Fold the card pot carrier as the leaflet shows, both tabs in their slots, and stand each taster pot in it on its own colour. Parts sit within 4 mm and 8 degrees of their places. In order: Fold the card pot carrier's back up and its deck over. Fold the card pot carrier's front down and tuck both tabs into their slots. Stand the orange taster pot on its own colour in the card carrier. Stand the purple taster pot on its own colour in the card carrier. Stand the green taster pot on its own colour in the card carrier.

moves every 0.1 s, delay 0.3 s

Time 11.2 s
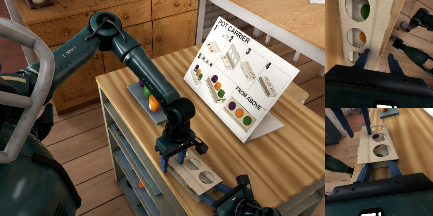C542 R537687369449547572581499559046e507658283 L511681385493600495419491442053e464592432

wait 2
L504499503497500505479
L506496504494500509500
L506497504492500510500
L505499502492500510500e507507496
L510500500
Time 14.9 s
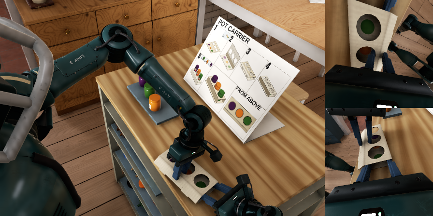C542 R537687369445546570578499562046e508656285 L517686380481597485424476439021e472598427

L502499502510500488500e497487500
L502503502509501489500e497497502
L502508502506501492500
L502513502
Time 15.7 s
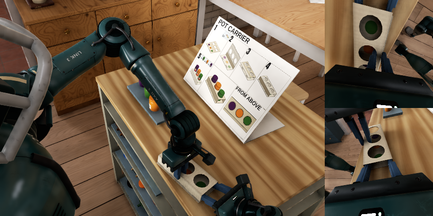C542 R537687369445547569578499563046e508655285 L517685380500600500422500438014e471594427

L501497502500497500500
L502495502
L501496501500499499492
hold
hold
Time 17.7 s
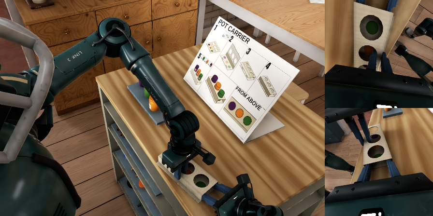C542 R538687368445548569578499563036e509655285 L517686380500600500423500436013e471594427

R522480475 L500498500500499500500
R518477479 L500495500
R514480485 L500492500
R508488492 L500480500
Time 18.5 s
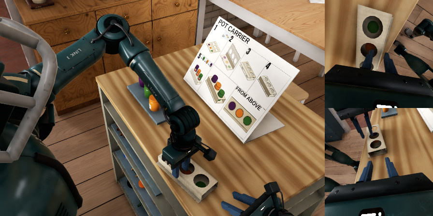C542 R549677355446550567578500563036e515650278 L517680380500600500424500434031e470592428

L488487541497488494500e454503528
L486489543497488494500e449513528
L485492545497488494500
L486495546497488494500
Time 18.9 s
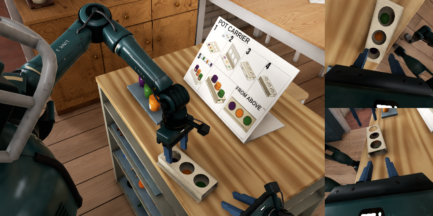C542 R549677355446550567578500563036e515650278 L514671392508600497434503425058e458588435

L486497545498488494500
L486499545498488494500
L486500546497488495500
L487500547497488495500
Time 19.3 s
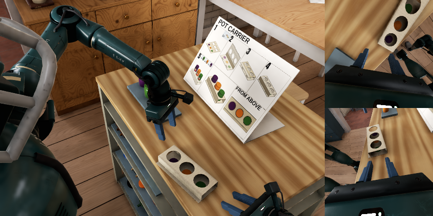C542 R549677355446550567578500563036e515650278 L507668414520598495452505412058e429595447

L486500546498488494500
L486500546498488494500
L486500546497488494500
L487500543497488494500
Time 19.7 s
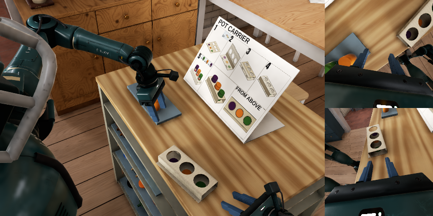C542 R549677355446550567578500563036e515650278 L501668432528596494467504406058e415601449

L489500538498488494500
L492499530498488494500
L494499522498489495500
L497500512499493497500
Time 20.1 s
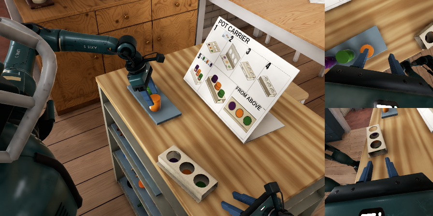C542 R549677355446550567578500563036e515650278 L495667452537593496485502401058e401607447

L499500504
hold
hold
hold
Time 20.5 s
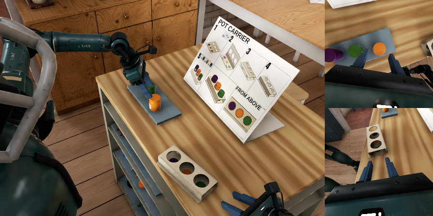C542 R549677355446550567578500563036e515650278 L493667460543590499498500400058e395610446

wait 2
L505513498
L510524497
L511525498
L509519499
L505510500
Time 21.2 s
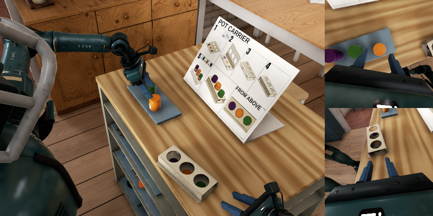C542 R549677355446550567578500563036e515650278 L494671459543590499498500400058e398609446

L501503500
hold
L499500500500500499477
hold
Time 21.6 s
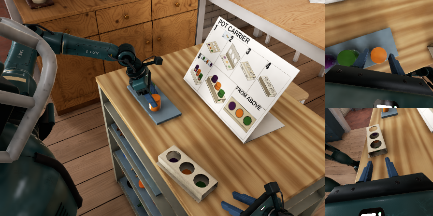C542 R549677355446550567578500563036e515650278 L498677459543590499498500400058e402608447

hold
hold
hold
hold
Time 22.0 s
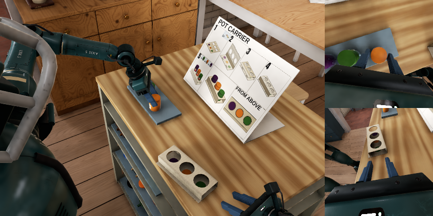C542 R549677355446550567578500563036e515650278 L497677459544590499498500400046e401608447

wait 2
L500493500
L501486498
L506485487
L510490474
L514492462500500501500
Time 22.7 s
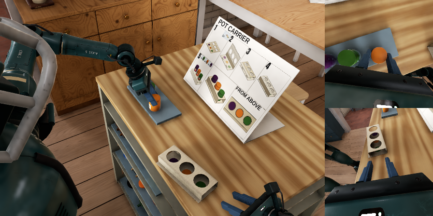C542 R549677355446550567578500563036e515650278 L497677459544590499498500400043e401608447

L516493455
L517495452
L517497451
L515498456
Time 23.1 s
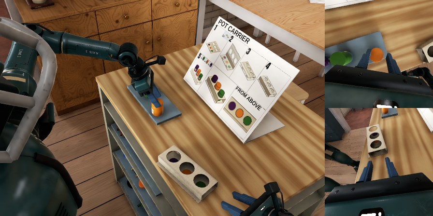C542 R549677355446550567578500563036e515650278 L502671446543590499498500400044e406606448

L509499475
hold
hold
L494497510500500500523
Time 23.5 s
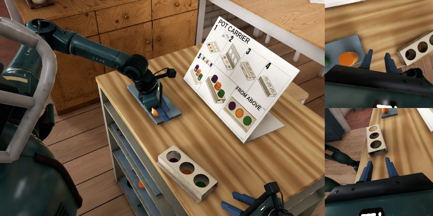C542 R549677355446550567578500563036e515650278 L509670428544590499498500400035e414604449

L489494521
L484494531
L481497536
L480499538
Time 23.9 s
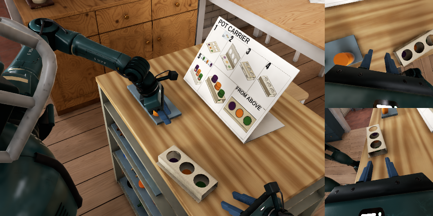C542 R549678355446550567578500563036e515650278 L509669428543590499498500400039e414604449

L481499537
L484500530
L489501520
L495500510500500501500
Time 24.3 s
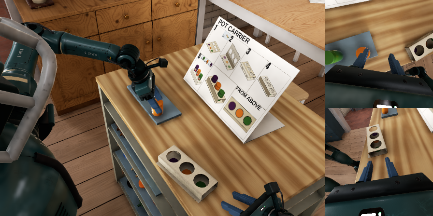C542 R549677355446550567578500563036e515650278 L501667442543590499498500400058e402607447

hold
L500500500
hold
hold
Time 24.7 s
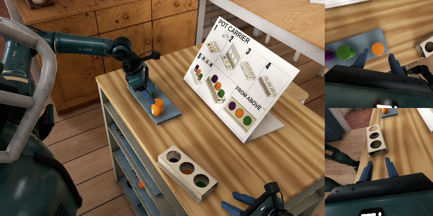C542 R549677355446550567578500563036e515650278 L495667452543590499498500400058e397608446

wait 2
L506512501
L511524502
L511525501
L508519500
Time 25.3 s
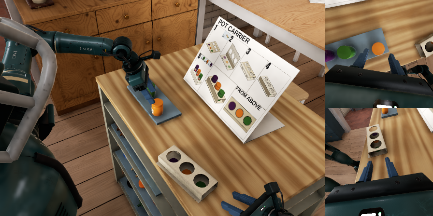C542 R549677355446550567578500563036e515650278 L496669452543590499498500400058e399608446

L505510500
hold
hold
L499500500500500500477
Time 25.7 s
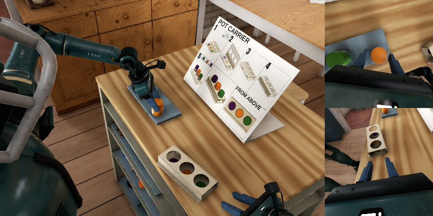C542 R549677355446550567578500563036e515650278 L500678452542591499498500400058e404608448

hold
hold
hold
hold
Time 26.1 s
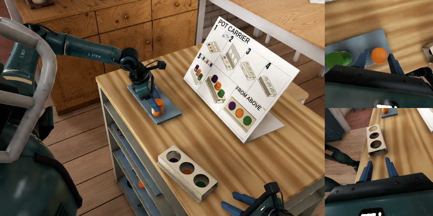C542 R549677355446550567578500563036e515650278 L500678453543590499498500400051e404608448

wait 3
L500492500
L501485498
L505486487500501499500
L509490476
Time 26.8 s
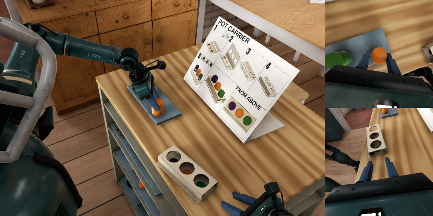C542 R549677355446550567578500563036e515650278 L500678453542591499498500400043e404608448

L512492466500502500500
L515492459
Re500500500 L516494456500502500500e523491503
L515496455500502500500
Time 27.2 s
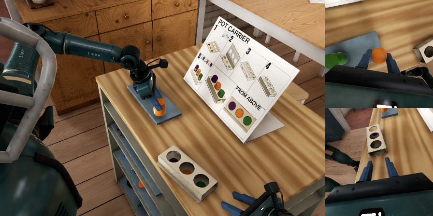C542 R549677355446550567578500563036e515650278 L503672445543590499497500400043e404607448

L515497456500502500500
L515499456
L516500456499502500500
L516500456
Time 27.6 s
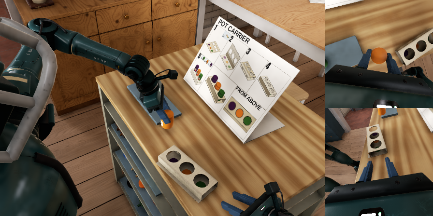C542 R549677355446550567578500563036e515650278 L510670426543590498494500400043e414604449

L515499456500502500500e540491493
L515499457500502500500
L514499460500502500500
L512500464500502500500
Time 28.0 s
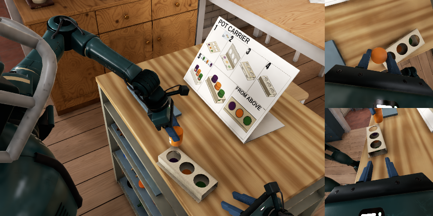C542 R549677355446550567578500563036e515650278 L517670406543590496491500400043e429602448

L510499471500502500500
L507500479
L504500489
hold
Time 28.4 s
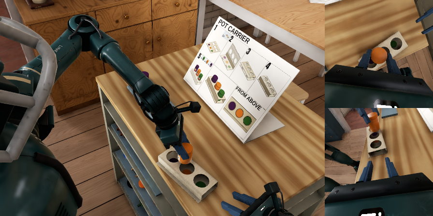C542 R549678355446550567578500563036e515650278 L523670389543590495488500401043e446599443

hold
hold
hold
hold
hold
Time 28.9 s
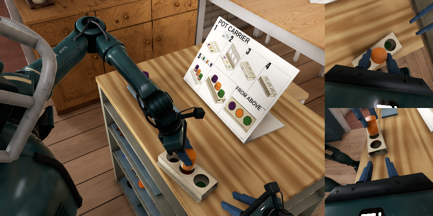C542 R549677355446550567578500563036e515650278 L524670385542590495488500401043e451599441

L499503499e501498499
L498507498
L499509498
L499511500
L500514501
L500516500
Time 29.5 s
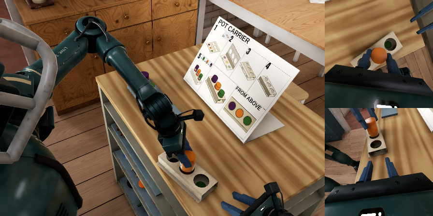C542 R549678355446550567578500563036e515650278 L524672385543590495488500401043e452599441

L500515499
L500511500
L500506500
L499502500
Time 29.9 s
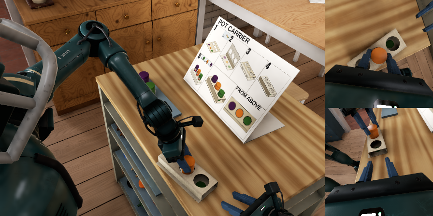C542 R549677355446550567578500563036e515650278 L524678385542590495488500401043e453602441

hold
hold
L499501500500500500514
L499501500500500500512
L500501500
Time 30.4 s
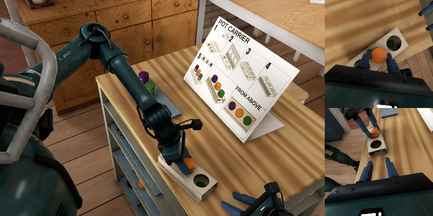C542 R549677355446550567578500563036e515650278 L524680385543590495488500401043e453604440

hold
L500492500
L500477500e495486502
L497473507500497500503e490485504
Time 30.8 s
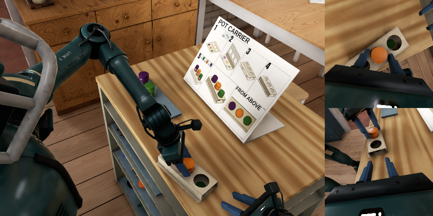C542 R549677355446550567578500563036e515650278 L524681385543590495488500401055e453604441

L493483521500491500500e481492508
L488492534500487500500e474498510
L485494543500485500500
L483493548501485500500
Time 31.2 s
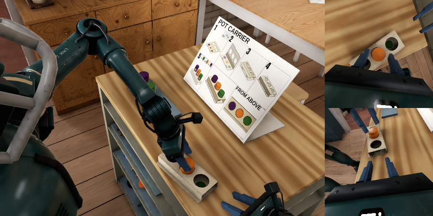C542 R549677355446550567578500563036e515650278 L523673386543590496489500401056e451600441

L482494549501485500500
L482495549500485499500
L482497550500485499500
L482498550501485500500
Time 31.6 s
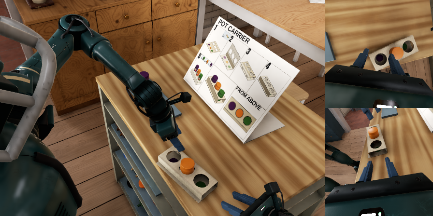C542 R549677355446550567578500563036e515650278 L517670404543590505511500401058e436600447

L482499549501485500500
L482500549501485500500
L482500550501485500500
L482500550500485499500
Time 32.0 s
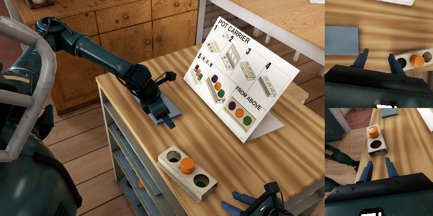C542 R549677355446550567578500563036e515650278 L509668426542590515533500406058e419604449

L481500549500485499500
L481500549501486500500
L482500549501486500500
L482500549500485500500
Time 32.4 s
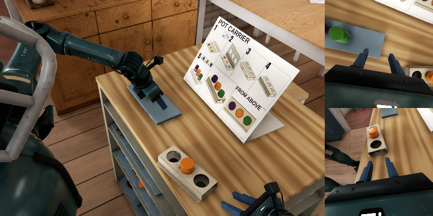C542 R549677355446550567578500563036e515650278 L501668448538589524554500416058e407606448

L481500550501485500500
L481500547501485499500
L483500543501485499500
L486500536501485500500
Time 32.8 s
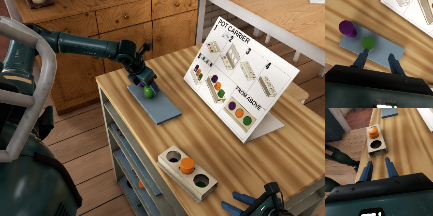C542 R549677355446550567578500563036e515650278 L491668472531589533573500432058e400607447

L489500528500485500500
L492500518500488500500
L497499508
hold
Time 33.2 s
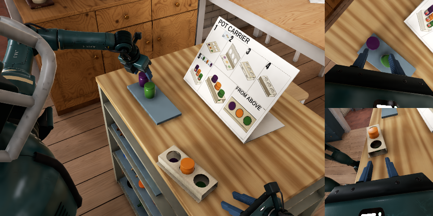C542 R549677355446550567578500563036e515650278 L484668490523589540587500450058e400607447

L500500500
hold
hold
hold
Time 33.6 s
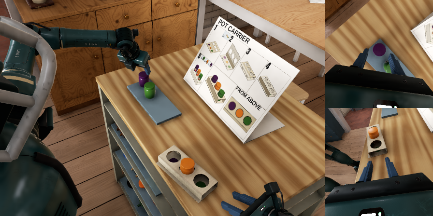C542 R549677355446550567578500563036e515650278 L483668493520589542590500457058e401607447

hold
L503512504
L506523507
L507524509
L505518508
L502510504
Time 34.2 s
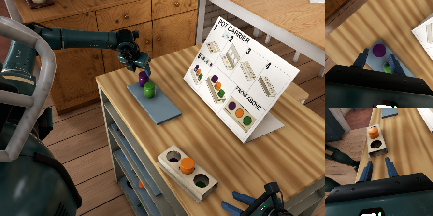C542 R549677355446550567578500563036e515650278 L483671495520588542590500457058e402607447

hold
hold
L500500500500500500477
hold
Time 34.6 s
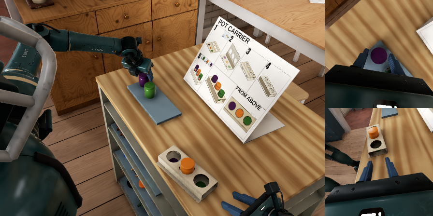C542 R549677355446550567578500563036e515650278 L485678497520589542590500457058e407608448

hold
hold
hold
hold
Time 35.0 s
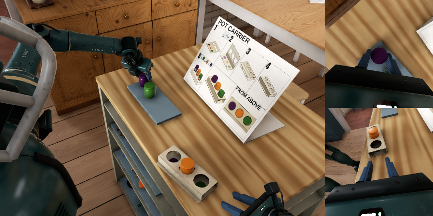C542 R549677355446550567578500563036e515650278 L485678497520589542590500457043e407608448

L500492500
L501483500500501500500
L501473499500506499490
L502468495500512499500
L506468480500515500500
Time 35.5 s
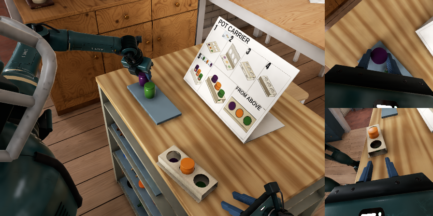C542 R549678355446550567578500563036e515650278 L485676497520589542590500457043e406608448

L512473464501515500500
L515482453501515500500
L515489449500515500500
L515494447499515500500
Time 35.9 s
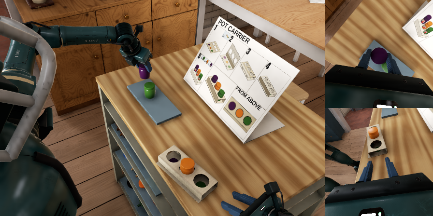C542 R549677355446550567578500563036e515650278 L488662488529588537579500439043e400607447

L515497447499514500500
L516499446500515500500
L516499446500515500500
L516499447499515500500
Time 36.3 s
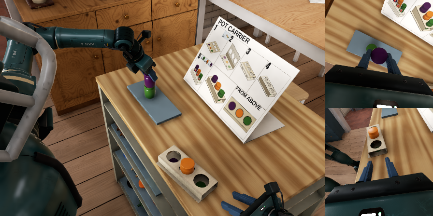C542 R549677355446550567578500563036e515650278 L494658468536588531566500425043e399607447

L515500447499515500500
Re500500500 L515501447500515500500e521495503
L515501447500515500500
L515500447500515500500
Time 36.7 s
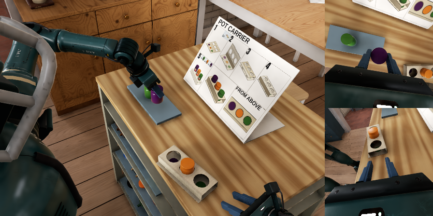C542 R549677355446550567578500563036e515650278 L501658445542588522547500412043e403607448

L514503446499515500500
L514504447499515500500
L514506449500515500500e537497498
L512512455500515500500e535497496
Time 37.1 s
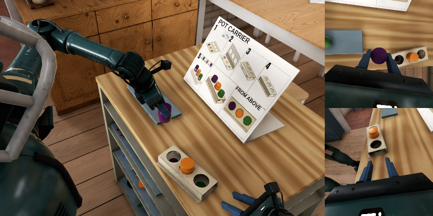C542 R549677355446550567578500563036e515650278 L508659421545588512526500403043e414605449

L510517463500514500500
L506521478499514500500
L502521491499514499500
L500513499500509499500
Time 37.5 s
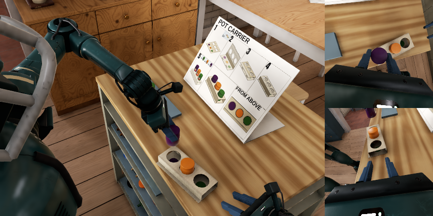C542 R549677355446550567578500563036e515649278 L513663400547588502503500400043e430604448

hold
hold
hold
hold
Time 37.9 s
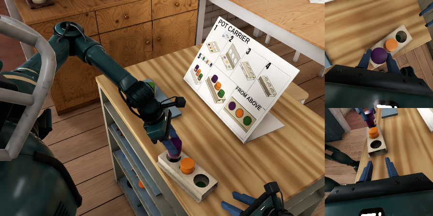C542 R549677355446550567578500563036e515649278 L514670396547588494487500401043e433606448

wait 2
L499504500
L498507500
L498509500
L499510500
L500514500
